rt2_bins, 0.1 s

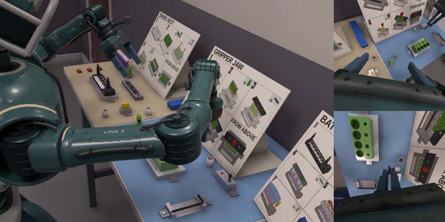R 516 -127 116, 0 1 -100, 96 27 0, 9. L 430 232 219, 47 -40 -79, -65 -76 0, 110. Base. Camera 39 -939 692, 36 81 -46, 92 -40 3

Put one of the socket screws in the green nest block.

0 118 144 129 128 128 128 255 128 128 128 128 128 128 0 128 128 128
